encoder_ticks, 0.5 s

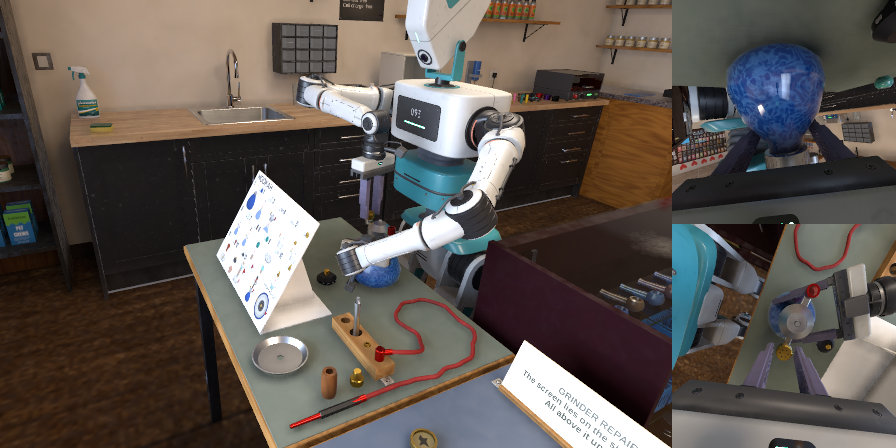R joints 98 8 -96 115 -85 82 -1, 291 27 187, 0 0 -100, 95 30 0, 38. L joints 67 37 -107 81 -28 79 -121, 272 67 98, -72 -64 -28, 66 -75 0, 87. Torso joints 381. Base. Camera 907 1040 687, -41 -81 -42, -90 43 3
3165,2139,956,3359,1086,2982,2036,38,2814,2472,825,2968,1733,2949,669,87,381,0,0,2048

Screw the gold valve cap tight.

3148,2145,971,3357,1080,2998,1329,38,2815,2468,823,2963,1729,2951,668,81,380,0,0,2048
